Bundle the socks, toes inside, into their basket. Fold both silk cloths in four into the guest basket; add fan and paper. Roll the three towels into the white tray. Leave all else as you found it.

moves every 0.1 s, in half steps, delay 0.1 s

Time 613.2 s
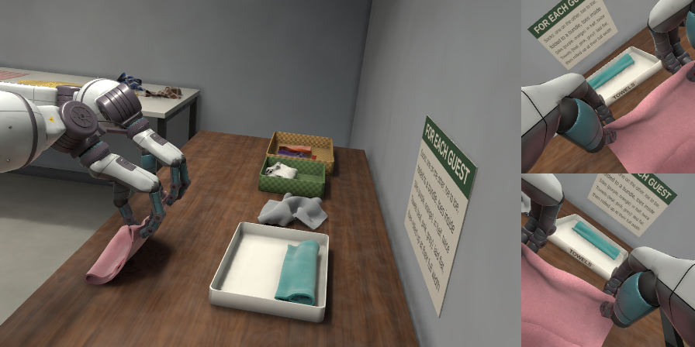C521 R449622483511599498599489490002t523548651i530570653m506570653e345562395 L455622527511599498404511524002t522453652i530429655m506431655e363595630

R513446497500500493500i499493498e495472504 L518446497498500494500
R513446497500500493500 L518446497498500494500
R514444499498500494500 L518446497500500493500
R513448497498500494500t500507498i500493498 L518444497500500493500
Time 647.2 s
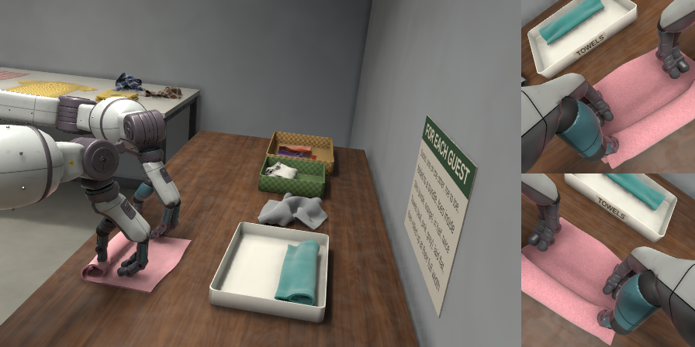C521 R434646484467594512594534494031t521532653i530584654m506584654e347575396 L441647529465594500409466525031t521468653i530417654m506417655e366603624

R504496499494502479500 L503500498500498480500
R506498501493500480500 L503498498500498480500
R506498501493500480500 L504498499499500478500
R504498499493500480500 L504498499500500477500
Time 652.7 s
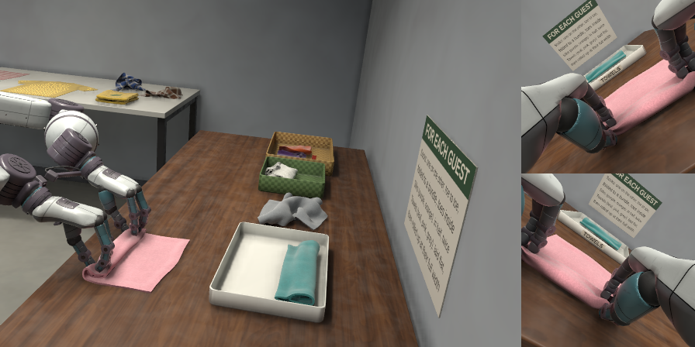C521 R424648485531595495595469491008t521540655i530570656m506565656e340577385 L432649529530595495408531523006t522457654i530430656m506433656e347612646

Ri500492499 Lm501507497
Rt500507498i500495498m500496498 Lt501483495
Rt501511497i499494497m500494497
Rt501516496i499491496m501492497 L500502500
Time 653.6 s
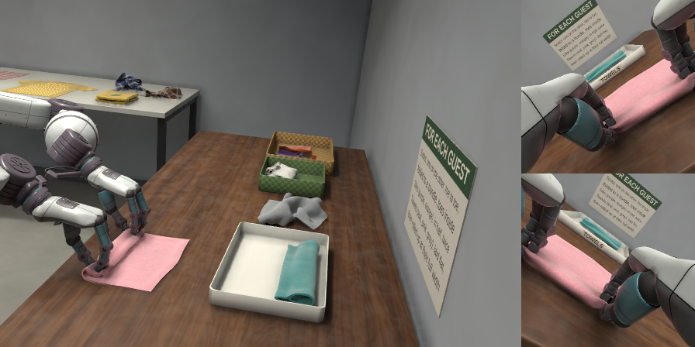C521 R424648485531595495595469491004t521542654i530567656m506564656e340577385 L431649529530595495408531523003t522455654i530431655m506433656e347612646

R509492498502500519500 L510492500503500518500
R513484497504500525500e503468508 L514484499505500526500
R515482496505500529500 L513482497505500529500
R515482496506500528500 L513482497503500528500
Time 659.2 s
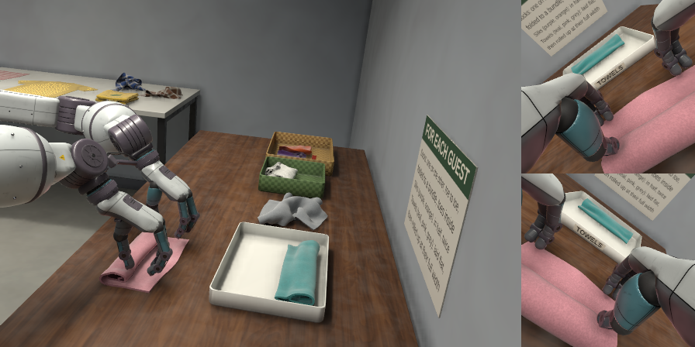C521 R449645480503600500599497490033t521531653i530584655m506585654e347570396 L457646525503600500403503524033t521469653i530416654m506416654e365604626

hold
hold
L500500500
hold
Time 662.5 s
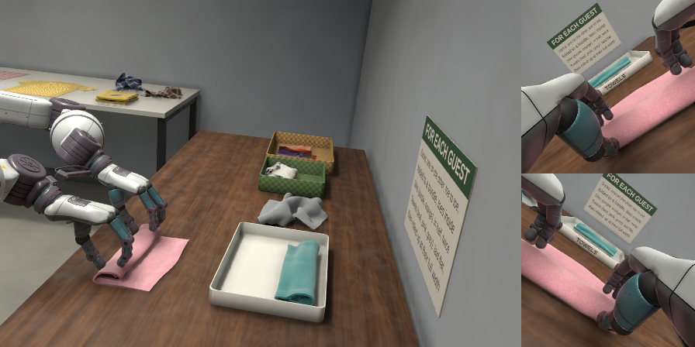C521 R432646483535593494593464491035t521531653i530585655m506585654e341575387 L440646527535594494409535523035t521470653i530414654m506415654e350611643

R499518498 L497518500
R500512500
R500506500 L500504500
hold
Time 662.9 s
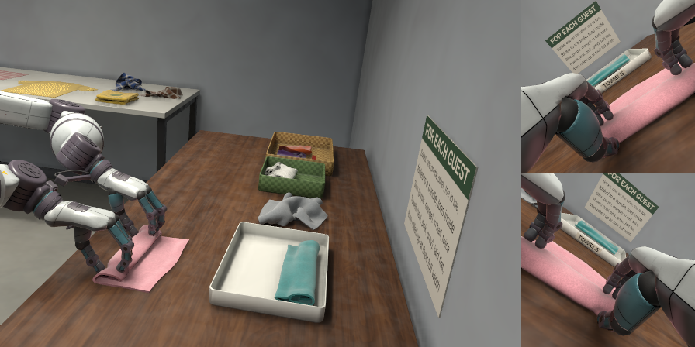C521 R432648483535593494593464491035t521531653i530585655m506585654e341576387 L439649527535594494409535523034t521469653i530414654m506415654e349612643

hold
Rt501499500
hold
Rt500503500i500497500m500497500 Lt500497500i500503500m500503500
R503500500t500504500i500495500m500495500 L503502500t500496500i500504500m500504500
R504500499 L504502499i500504500m500504500
R504500499t500504500i500495500m500495500 L504500499t500496500i500504500m500504500
R504500499501500502500i500495500m500495500 L504498499i500504500m500504500
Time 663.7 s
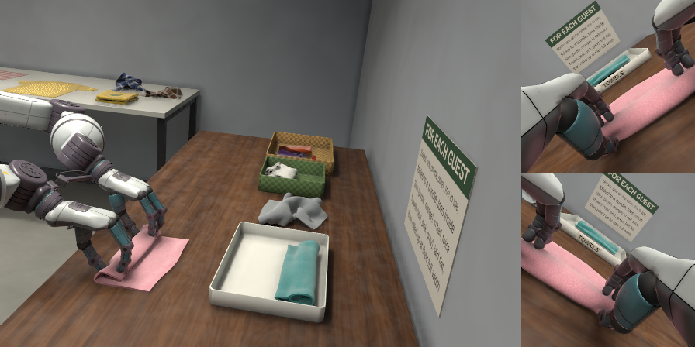C521 R433648483535593494593464491026t521534653i530580655m506581654e341576387 L440649527535594494409535523026t521465653i530418654m506419654e350612643

R504500499t500503500i500495500m500495500 L504498499501500502500t500497500i500504500m500504500
R504498499t500504500i500495500m500495500 L504500499t500497500i500505500m500505500
R504498499t500504500i500495500m500495500 L504500499t500496500i500505500m500505500
Rt500504500i500494500m500495500 L504500499i500505500m500505500
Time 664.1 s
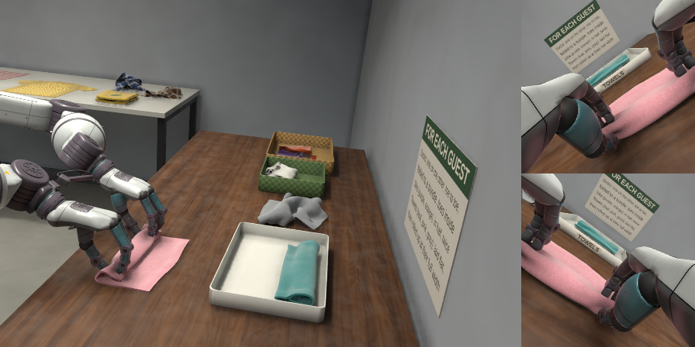C521 R433648483534594494593465491017t522538653i530575655m506575655e341576387 L441649527534594494409534523018t522462653i530423655m506424654e350612642

R503500500500500503500t500505500i500494500m500494500 L504498499t499496500i500505500m500505500
R503500500t500505500i500493500m500494500 Lt499495500i500505500m500505500
Rt500506499i500493499m500494499 Li500506500m500506500
Rt500503499i500491499m500493499 Lt500494500i500506500m500506500
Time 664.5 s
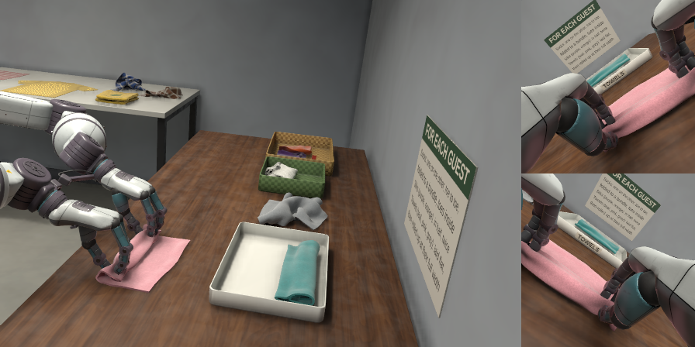C521 R434648483533594494594466491011t522539654i530570656m506570655e341576387 L441648527534594494409534523011t522460654i530428655m505429655e350612642

Rm500493499 Lt499493499i500507499m500507499
Ri500496499m500493499 Lt499497499i500508499m500507499
Ri499495498m500498499 Li500508499m501508499
Rt500511498i499492498m501497498 Lt499495499i500504499m501503499
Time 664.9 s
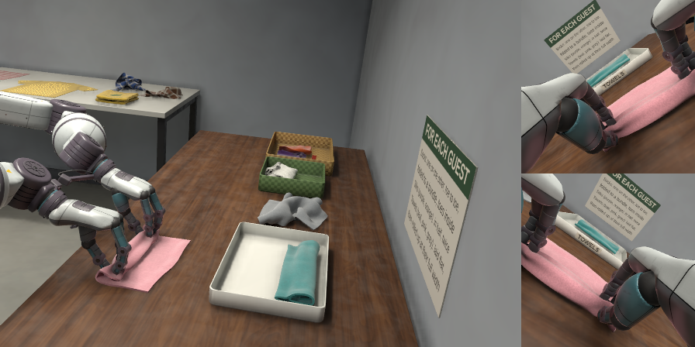C521 R434648483533594494594466491009t522537654i530567656m505566656e341576387 L441648527534594494409534523008t522461654i530433656m505434656e350612642

Rt501515496i499489496m501496497 Lt500488497i499506497m501503497
Rt501518495i499487495m501494497 Lt500482496i499508496m500504497
Rt501518495i500488495m500493497 Lt501480495i499511496m500506497
Lt501481495
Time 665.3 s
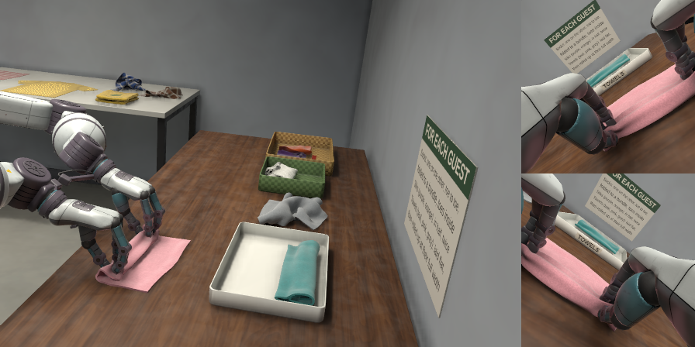C521 R434648483533594494594466491006t522538654i530562655m506565655e341576387 L441648527534594494409534523005t522458654i530432655m505433655e350612642

hold
Lm501507497
R502502499 L503500500500500503500i500512496e504506499
R506496498502500509500 L507494500501500512500e514496492
R512490496504500522500i499491497 L512488499504500522500
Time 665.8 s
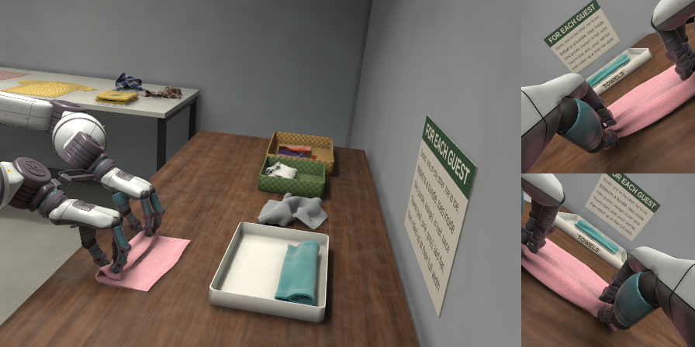C521 R434648483531595495594468491006t522537654i531562654m505565655e341576387 L441649527531595495408531523005t522459655i530433656m506434655e351613641

R516480495505500529500 L516476498505500529500t500481494
R515480496504500532500t501520495 L516480498504500532500
R515480496505500529500e507472512 L516480498505500529500
R518482497505500526500e508476514 L516484498505500526500e530472470
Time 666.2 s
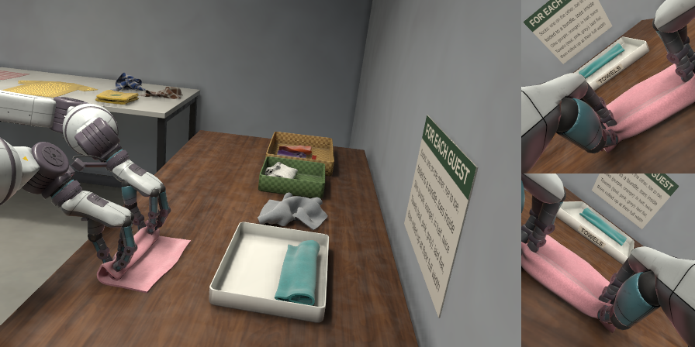C521 R436644482511599498599489490005t522537654i531562655m506564654e343570390 L444645527511599498404511524005t522459655i531434655m506435655e358607636

R518488497505500524500m501495498e508482514 L516488498504500525500e525474473
R518486497507500522500i498490496 L519484498503500523500
R516490495507500522500 L516490498503500523500
R519488495504500522500t501521494i499490496m500495498 L518488497501500522500
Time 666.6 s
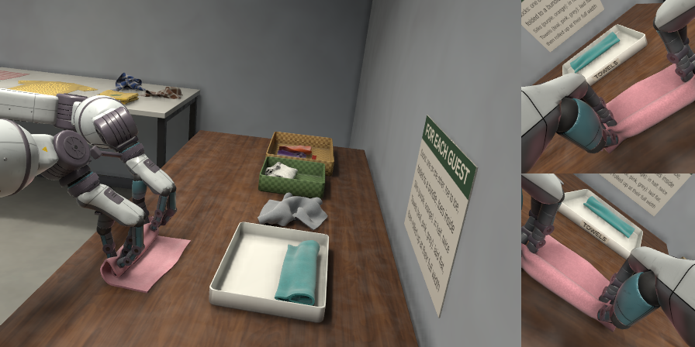C521 R439642482495600503599505490005t522537655i529561654m506563654e344568393 L446642526494600500403494524004t522459655i531434655m506435655e363602629

R519490495504498522500 L518490497501500522500
R518494497506498521500 L519492498501500522500
R519496495507500520500 L520496497501500522500
R519498495507500520500 L520498497499502521500
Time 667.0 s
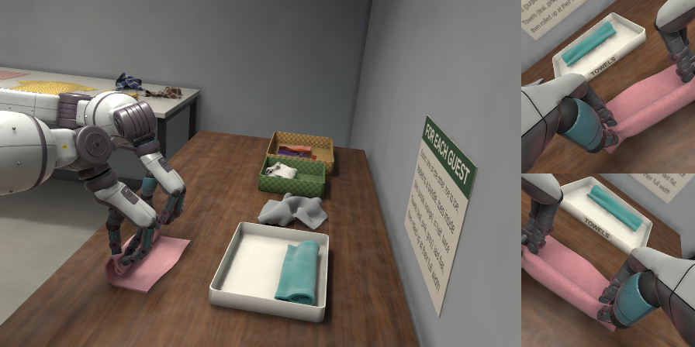C521 R442640481482598506598519491005t522537655i530560654m506562654e347568396 L449641526481598501405481524004t522459655i531434655m506435655e366601624

R519498495506500521500 L520498497499502521500
R520500497506498521500e516502528 L522498499501500522500
R522500496507498520500e516504528 L520500497503500520500
R521504494506500518500e516510528 L519506498502502519500
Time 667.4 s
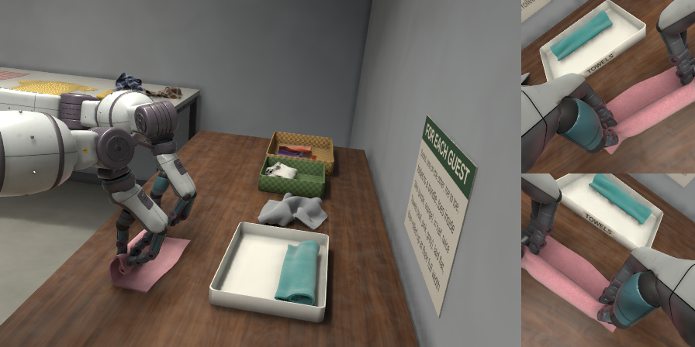C521 R446640481466593511594535493004t522536655i530560654m506562654e351570402 L453640525464593501410465524004t522459655i531434655m506435655e372599614

R518508494505500516500 L520510497499502518500
R518510497505498516500 L520508497499500518500
R519510495506498518500 L519508498501500517500
R519508495506498518500m500496498 L519508498501502517500
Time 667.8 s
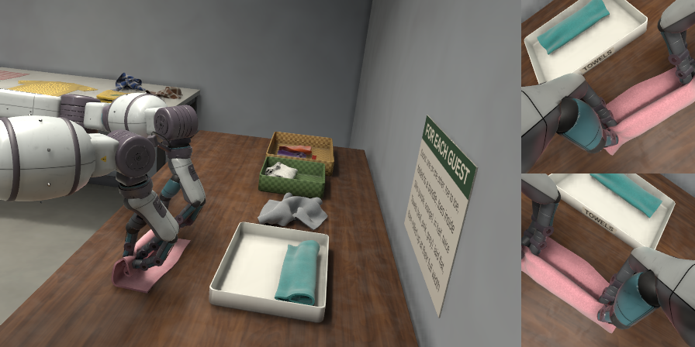C521 R449641480455588515589546496004t522536655i530560654m506562654e355574408 L456642525452588501415453525004t522459655i531434655m506436655e375598605

R519510495505500516500 L519510498501502514500
R519514498504500512500 L520514497500502513500
R520518497504498512500 L520518497500502513500
R518516497504498512500 L519518498500502513500
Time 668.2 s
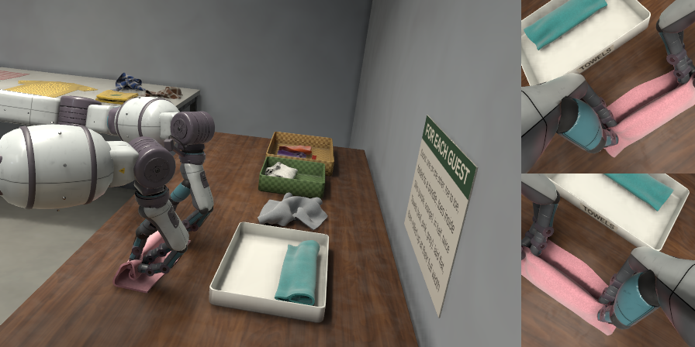C521 R452643479446583517584555498004t522536655i530559654m505562654e358578416 L460644524443582501421445526004t522459655i530434655m506436655e378598596

R512514496 L512512499
L504504499
hold
hold
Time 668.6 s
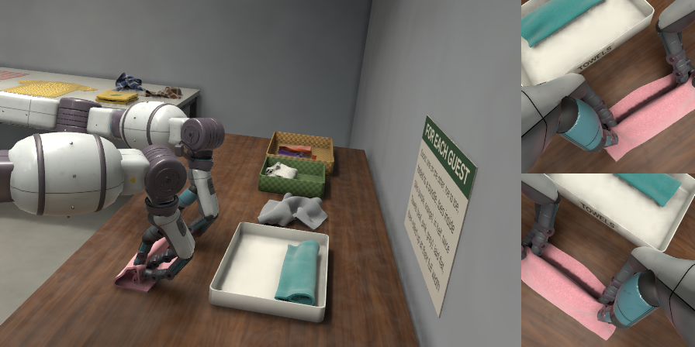C521 R454645479444580518582558499004t522536655i530559654m505562654e360580419 L461645524440580502423442527004t522459655i530435655m506436655e379598592

hold
R507504500 L507506500
R512506499 L512508499
R513508497 L513508497
